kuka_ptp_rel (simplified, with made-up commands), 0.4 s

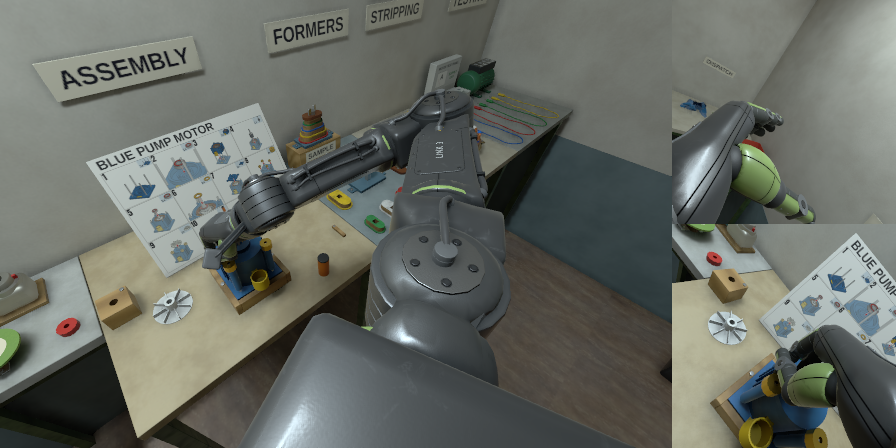R joints 89 85 -105 136 39 -58 69, 402 -310 961, 8 -1 -100, 100 -2 8, 0, tips 35 70 102, 20 60 124, 5 42 114, -10 43 56, -22 42 51. L joints 13 109 26 137 43 -73 150, 434 333 1411, 95 -26 -16, -30 -91 -29, 96, tips 15 12 123, 21 -106 124, 4 -106 125, -13 -107 122, -28 -104 102. Torso joints 458. Base. Head -65 45. Camera 57 -76 1429, 30 -63 -71, -91 -43 0

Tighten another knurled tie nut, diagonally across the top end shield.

R: PTP_REL {A1 1.58, A2 0.35, A3 1.76, A4 0.52, A5 3.02, A6 -1.97, A7 -1.79}
R: SET_thumb({thumb_x 3.4, thumb_y -11.1, thumb_z 5.6})
R: SET_index({index_x 5.8, index_y 24.7, index_z 8.6})
R: SET_middle({middle_x -1.1, middle_y 2.7, middle_z -1.0})
L: PTP_REL {A1 -0.55, A2 0.59, A3 0.19, A4 -0.12, A5 -0.08, A6 0.15, A7 0.55}
